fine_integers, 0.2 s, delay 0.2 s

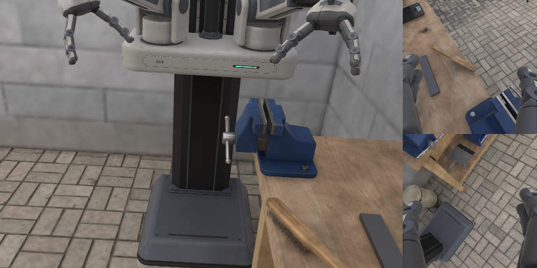R 492 -265 1105, 33 48 -81, 63 -75 -19, 126, tips 0 -75 146, 12 74 147, -12 74 147. L 687 184 1161, 72 -36 -60, -53 -84 -13, 126, tips 0 75 145, 12 -74 147, -12 -74 147. Camera 1395 -23 1372, -88 1 -47, -2 100 6
49234,-26536,110493,-25445,-8363,-6933,12610,0,-7489,14559,1151,7363,14674,-1152,7363,14674,68700,18361,116106,25654,-8290,13379,12610,0,7516,14544,1151,-7410,14652,-1152,-7410,14652

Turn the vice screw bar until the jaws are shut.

51800,-19566,104843,-25799,-5772,-4913,12610,0,-7487,14560,1152,7360,14675,-1151,7360,14675,68757,18453,116089,25645,-8289,13388,12610,0,7516,14544,1152,-7410,14652,-1151,-7410,14652
